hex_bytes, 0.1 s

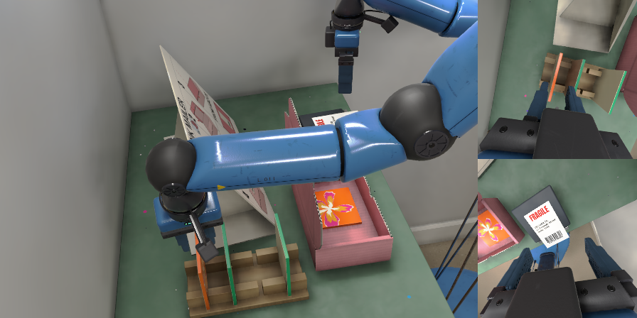R 181 624 1022, 0 100 0, 18 0 98, 94. L -134 648 584, -2 96 29, 98 -4 20, 33. Base. Camera 815, -6 64 77, 100 10 0

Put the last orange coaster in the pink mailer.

8008008008008008000008017F8807816804822A65800800800
